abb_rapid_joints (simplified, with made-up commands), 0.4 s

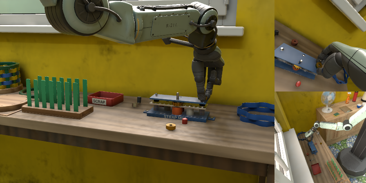R joints 49 29 65 17 -60 -29, 580 -460 78, 0 1 -100, 91 -41 0, 17, tips 13 36 148, 31 71 150, 8 73 150, -13 49 70. Torso joints 698. Camera -351 -339 304, 97 9 -23, 9 -100 0
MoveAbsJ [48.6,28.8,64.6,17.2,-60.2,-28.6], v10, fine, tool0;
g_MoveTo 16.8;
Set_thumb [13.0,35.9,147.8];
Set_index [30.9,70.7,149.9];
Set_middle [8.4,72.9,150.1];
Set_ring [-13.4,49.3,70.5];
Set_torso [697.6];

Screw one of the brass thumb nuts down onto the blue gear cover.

MoveAbsJ [43.1,25.9,69.4,-4.6,-58.7,8.0], v300, fine, tool0;
g_MoveTo 0.2;
Set_thumb [25.2,60.8,140.2];
Set_index [28.7,59.8,146.1];
Set_middle [7.5,58.5,143.8];
Set_ring [-13.4,51.1,68.0];
